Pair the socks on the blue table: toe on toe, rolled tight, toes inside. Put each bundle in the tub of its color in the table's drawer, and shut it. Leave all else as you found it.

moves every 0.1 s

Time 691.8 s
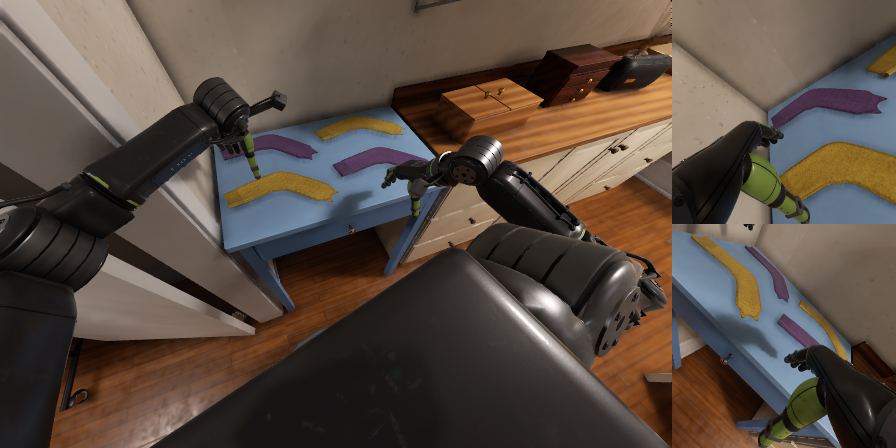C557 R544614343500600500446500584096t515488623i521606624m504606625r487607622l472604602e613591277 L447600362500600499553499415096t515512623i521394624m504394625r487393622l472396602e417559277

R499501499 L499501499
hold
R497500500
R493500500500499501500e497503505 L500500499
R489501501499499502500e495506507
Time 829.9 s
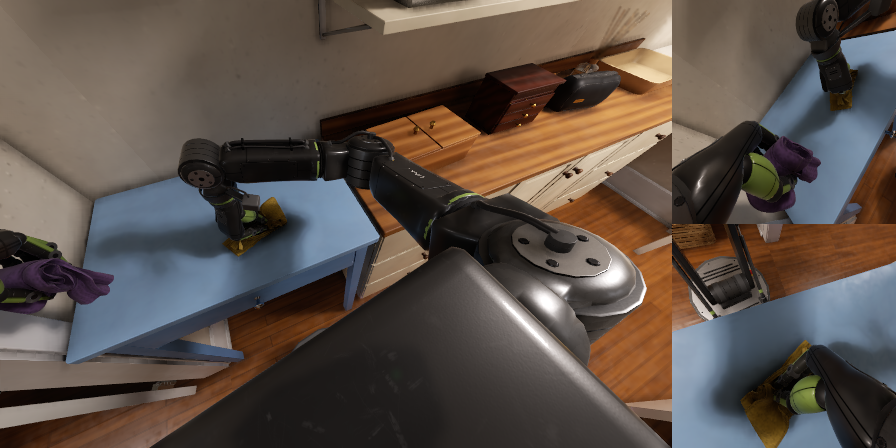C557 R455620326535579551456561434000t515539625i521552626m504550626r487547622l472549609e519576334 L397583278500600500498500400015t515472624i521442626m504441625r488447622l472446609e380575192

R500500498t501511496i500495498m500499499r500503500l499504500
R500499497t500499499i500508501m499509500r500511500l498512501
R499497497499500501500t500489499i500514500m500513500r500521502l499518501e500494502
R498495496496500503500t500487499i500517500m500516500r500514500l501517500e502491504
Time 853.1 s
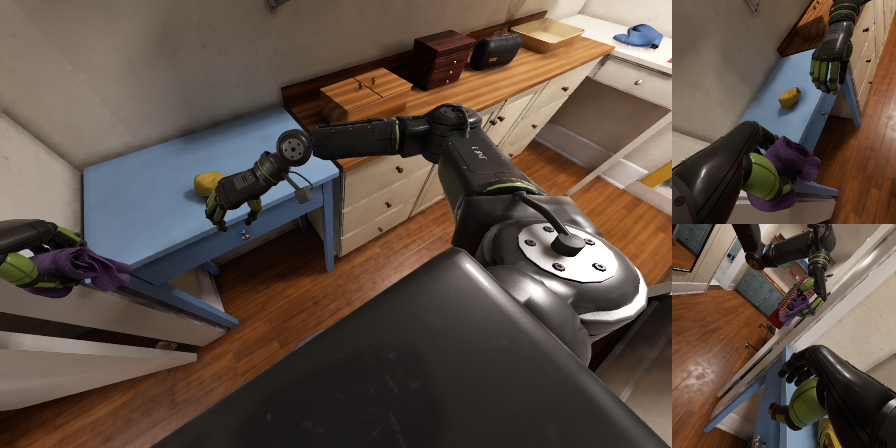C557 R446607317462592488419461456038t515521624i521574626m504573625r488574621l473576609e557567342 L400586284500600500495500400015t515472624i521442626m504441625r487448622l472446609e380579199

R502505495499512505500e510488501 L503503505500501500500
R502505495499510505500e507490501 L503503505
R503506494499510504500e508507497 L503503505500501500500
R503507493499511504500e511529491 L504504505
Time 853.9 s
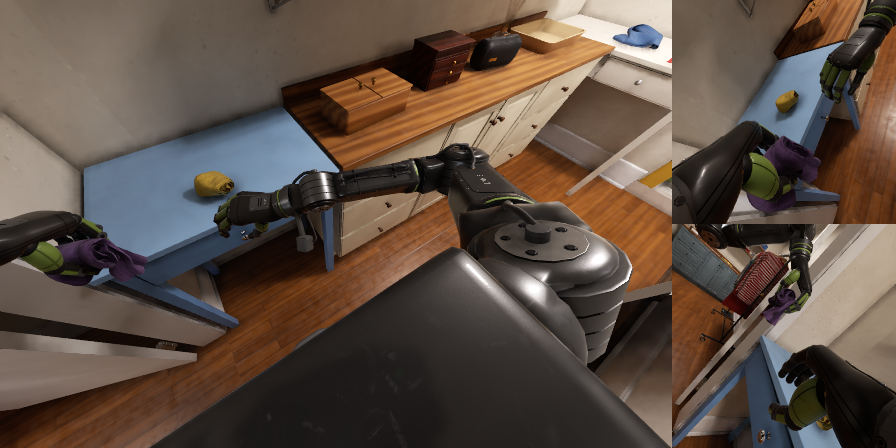C557 R447612313448585503415448489038t515521624i521574626m504573625r488574621l473576609e567585333 L402589290500600500492500400015t515472624i521442626m504441625r487448622l472446609e381582205

R503512492499520507500 L506506509
R503513491499523509500 L506506511500501500500
R504514490500525510500 L506507512500502500500
R503518492501525511500e499555424 L506507513500502501500
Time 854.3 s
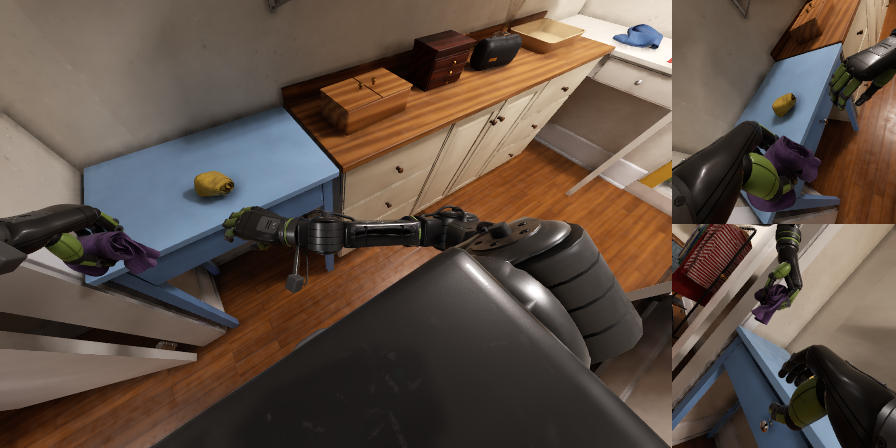C557 R448616311441578520424438518038t515521624i521574626m504573625r488574621l473576609e569611310 L405591295500600500490500401015t515472624i521442626m504441625r487448622l472446609e382584210

R501522495504523513500e498545415 L507507513500502501500
R500524498506519513500 L506506511500502500500
R499520499506512509500 L505505507
R498516500505506506500e492510448 L503503505
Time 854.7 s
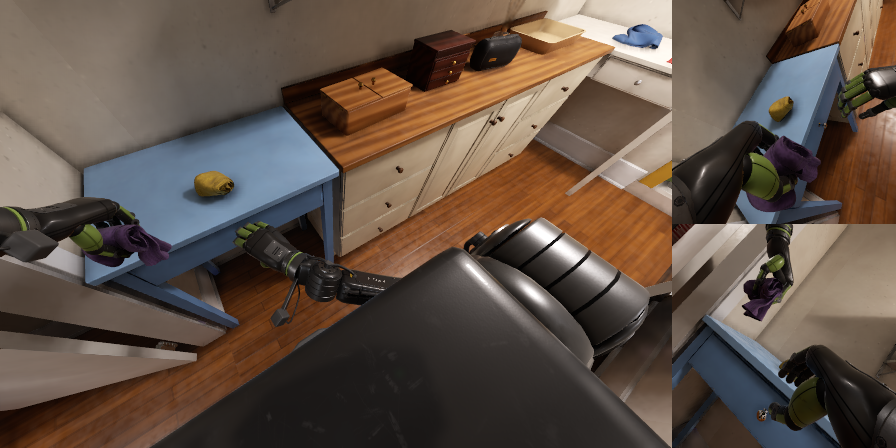C557 R448624311436565541444424534038t515521624i521574626m504573625r488574621l473576609e568626277 L407593300500600500487500401015t515472624i521442626m504441625r487448622l472446609e383585216

R498513501505504505500 L502503504
R499512502505504506500 L502503504500501500500
R498514500504504504500e483502454 L503503504
R496517499503504502500e497501505 L503502504
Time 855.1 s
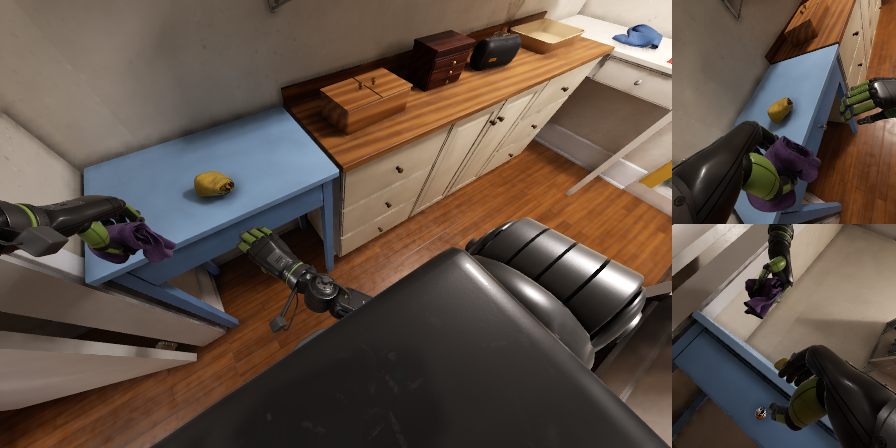C557 R447629313435557549452418532038t515521624i521574626m504573625r488574621l473576609e562627256 L408594301500600500486500401015t515472624i521442626m504441625r487448622l472446609e384586217

R498517505505506505500e510499558 L503503505
R501520510509509511500e502498560 L504504508500501500500
R499525510511510514500e485500534 L505505509500502500500
R496527507512510514500 L505505509
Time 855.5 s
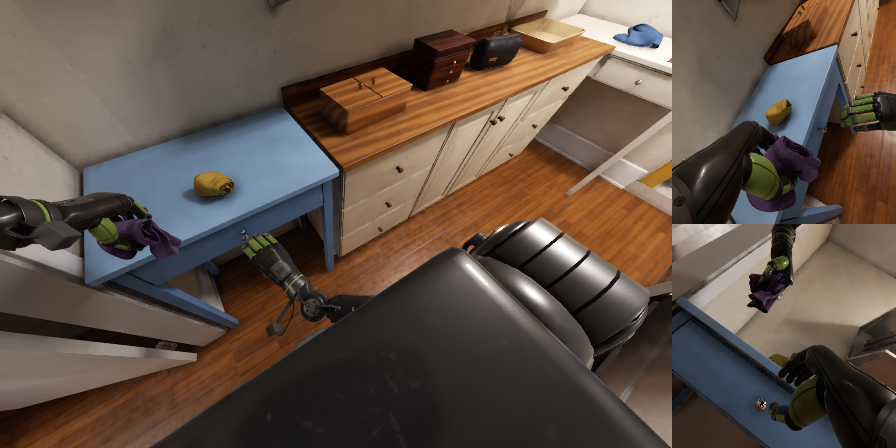C557 R446638316435542563467409527038t515521624i521574626m504573625r488574621l473576609e561627275 L409596304500600500485500401015t515472624i521442626m504441625r487448622l472446609e385587220

R495527506511510513500 L505505509501501500500
R495528507511509513500 L505505509500501500500
R497522506509507510500 L504505507500501500500
R499511503504504505500
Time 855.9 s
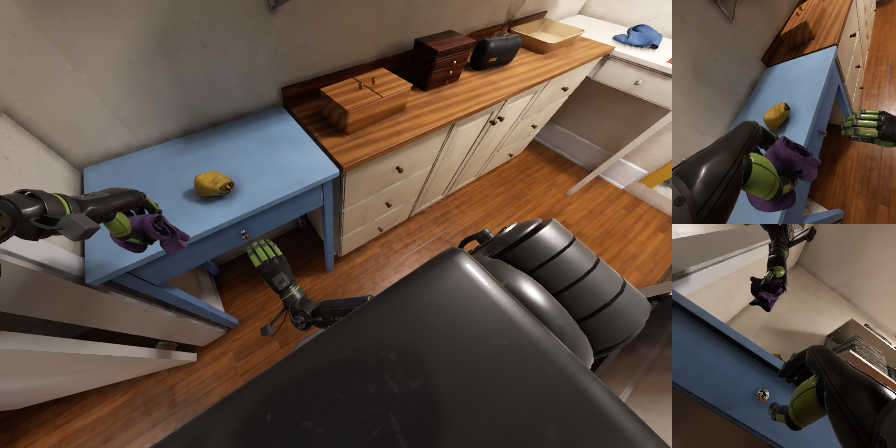C557 R444647319438518576489402514038t515521624i521574626m504573625r488574621l473576609e545628277 L411598308500600500483500401015t515472624i521442626m504441625r487448622l472446609e386588223

hold
R501502500
hold
hold
R501501500
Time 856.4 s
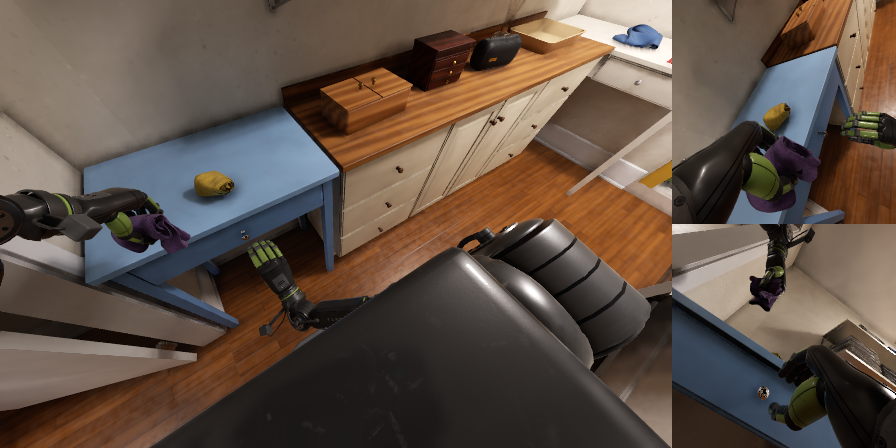C557 R444648319439517577490401514038t515521624i521574626m504573625r488574621l473576609e543628277 L411598308500600500483500401015t515472624i521442626m504441625r487448622l472446609e386588223

hold
R501501501
hold
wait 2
R492504508
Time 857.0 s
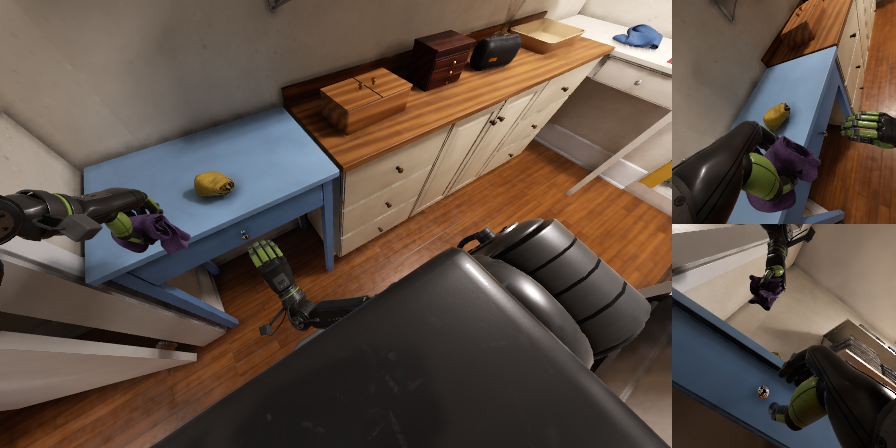C557 R444648320439517577490401514038t515521624i521574626m504573625r488574621l473576609e543628277 L411598308500600500483500401015t515472624i521442626m504441625r487448622l472446609e386588223

R483506515
R481506517
R484505516
R488503513
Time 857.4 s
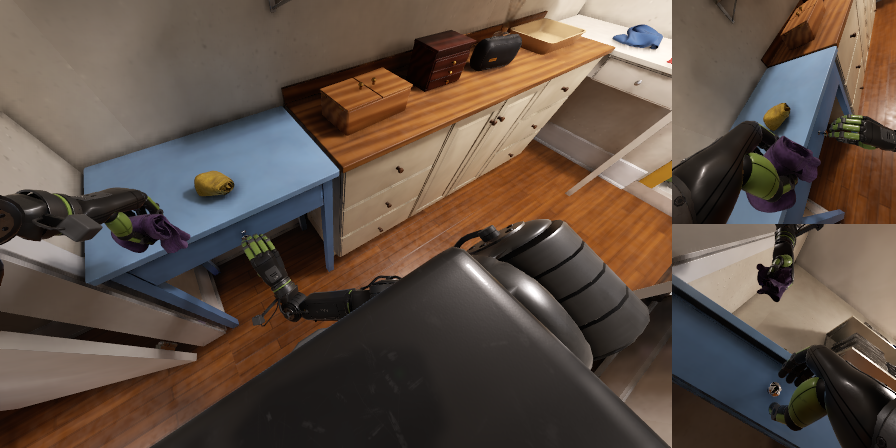C557 R437650327439517577490401513038t515521624i521574626m504573625r488574621l473576609e533626281 L411598308500600500483500401015t515472624i521442626m504441625r487448622l472446609e386588223

R493502510
R497501506
hold
hold
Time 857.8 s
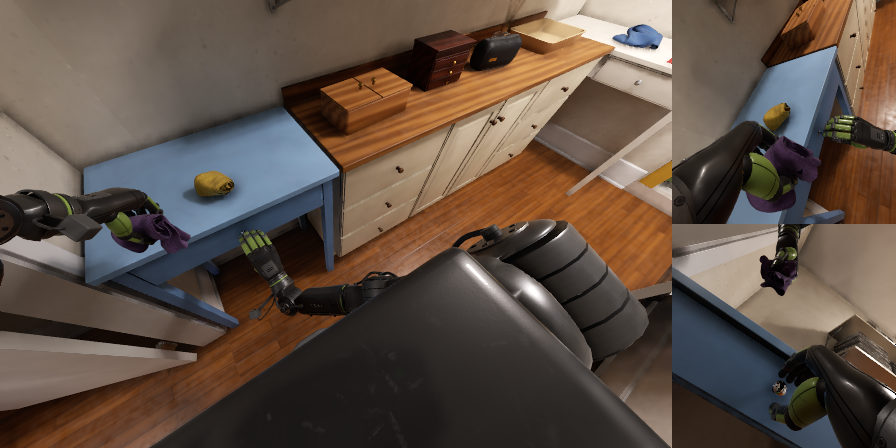C557 R435650330439517577490401514038t515521624i521574626m504573625r488574621l473576609e529625282 L411598308500600500483500401015t515472624i521442626m504441625r487448622l472446609e386588223

R501501499
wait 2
R500501501
R499501503
R498500504
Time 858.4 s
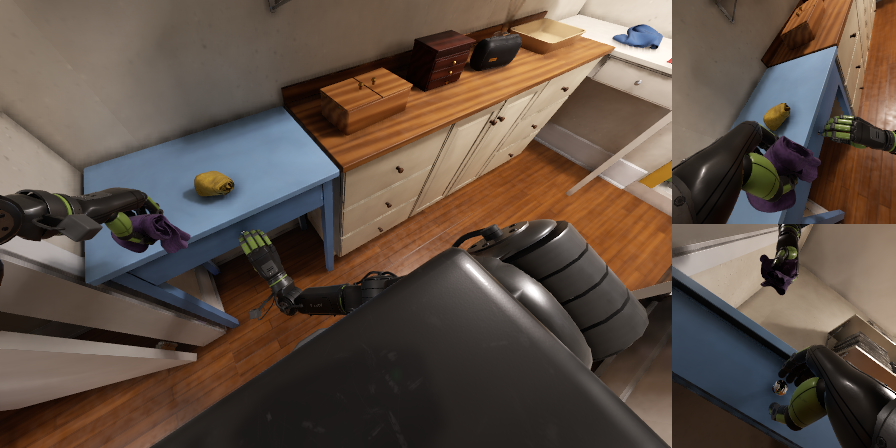C557 R434651330439517577490401513038t515521624i521574626m504573625r488574621l473576609e529625282 L411598308500600500483500401015t515472624i521442626m504441625r487448622l472446609e386588223

R498501504
R498501504e496497506
R497500504e496497508
R498500504e496497507
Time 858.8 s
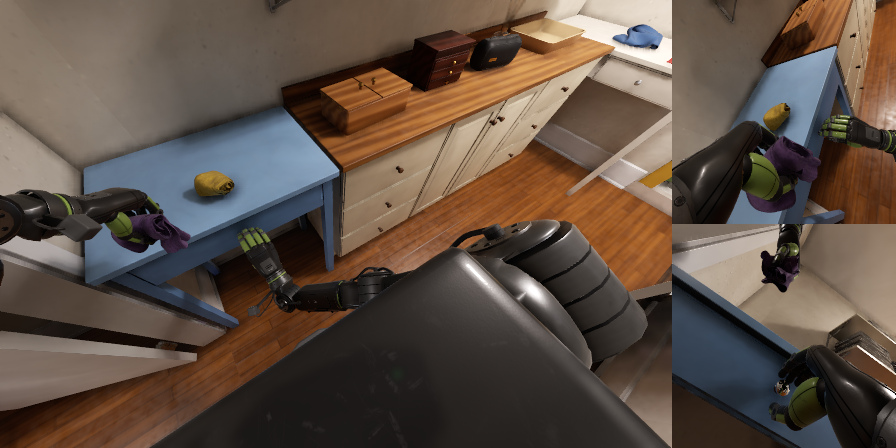C557 R433650332439517577490401514038t515521624i521574626m504573625r488574621l473576609e527624285 L411598308500600500483500401015t515472624i521442626m504441625r487448622l472446609e386588223

R498501504e495497505
R498501504e495497505
R498501503e495497505
R498500504e495497505
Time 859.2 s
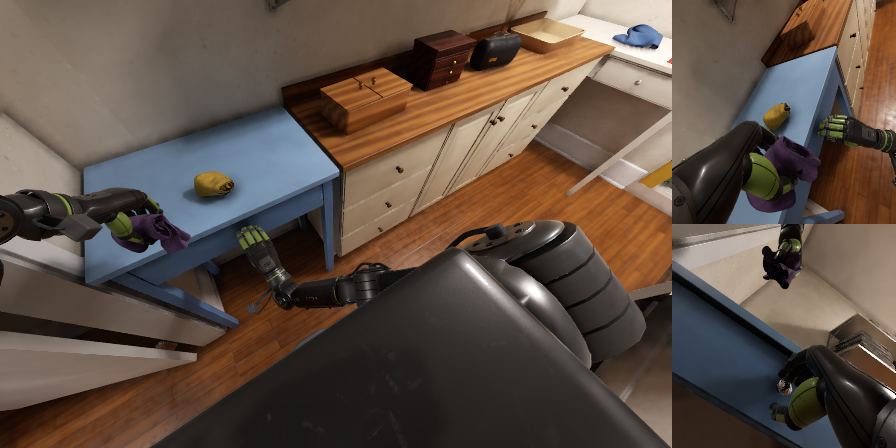C557 R432651334439517577490401513038t515521624i521574626m504573625r488574621l473576609e525623287 L411598308500600500483500401015t515472624i521442626m504441625r487448622l472446609e386588223

R497500505e495497504
R501501499e502501498
Rm500502501
hold
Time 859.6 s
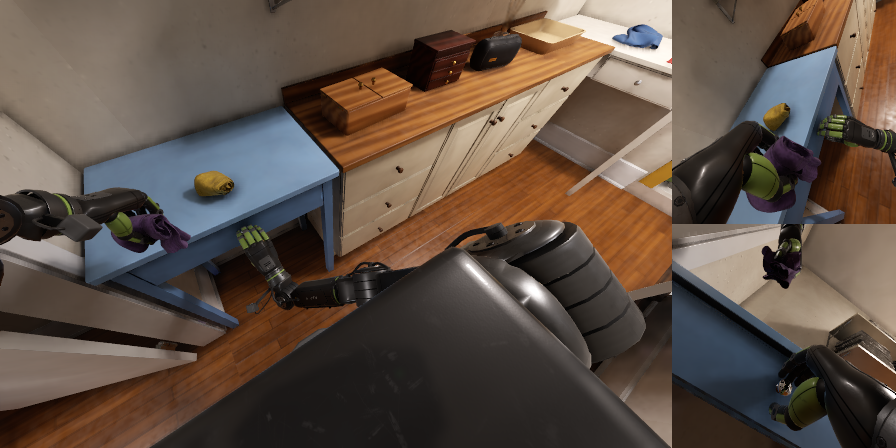C557 R432651334439517577490401513038t515521624i521573626m504573625r488574621l473576609e525623287 L411598308500600500483500401015t515472624i521442626m504441625r487448622l472446609e386588223

hold
hold
hold
R501500500t500505500i500494500m500495500r500495500l500494500
hold
